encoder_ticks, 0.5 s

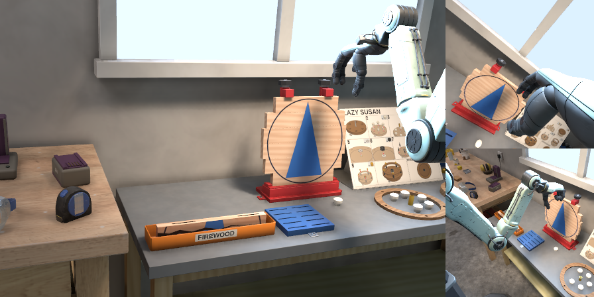R joints 28 15 130 5 -97 -6, 566 -218 405, 18 -9 -98, 92 -33 20, 70, tips 19 11 148, 31 100 150, 8 100 150, -13 48 79. Torso joints 733. Base. Camera -282 992 638, 72 -62 -31, -64 -77 6
2370,2224,3529,2110,940,1982,70,19,11,148,31,100,150,8,100,150,-13,48,79,733,0,0,2048

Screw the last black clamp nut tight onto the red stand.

2376,2222,3533,2121,937,1976,70,19,12,148,31,100,150,8,100,150,-13,49,79,733,0,0,2048
